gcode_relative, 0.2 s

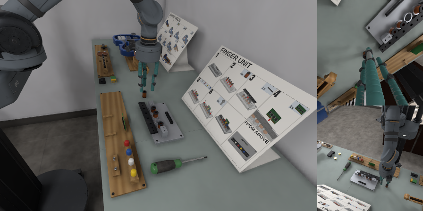R 582 83 75, -1 0 -100, 1 -100 0, 44. Base. Camera 405 -547 493, 29 73 -62, 95 -30 8

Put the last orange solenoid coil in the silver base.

G91 G1 X-0.8 Y18.3 Z-14.1
